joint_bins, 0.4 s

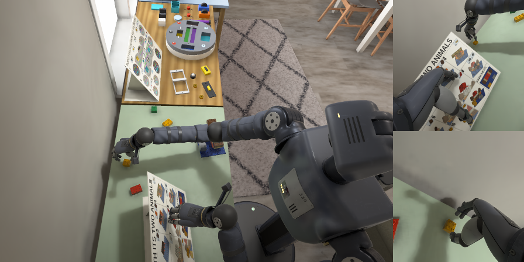R joints 26 29 -6 76 17 -66 21, 627 -425 57, 0 0 -100, 93 -36 0, 43, tips 15 18 124, 24 76 125, 6 76 125, -10 40 66, -22 39 60. L joints 42 10 -57 121 24 -99 37, 420 -60 201, 0 0 -100, -82 57 0, 96, tips 15 12 123, 21 -106 124, 4 -106 125, -13 -107 122, -28 -104 102. Torso joints 740. Base. Camera 533 179 1159, -20 -52 -83, -96 25 8

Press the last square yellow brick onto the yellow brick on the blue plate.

126 124 127 116 123 142 130 114 128 128 128 128 128 128 128 128 128 128 128 128 128 128 128 128 128 128 128 128 128 128 255 128 128 128 128 128 128 128 128 128 128 128 128 128 128 128 128 128 128 128
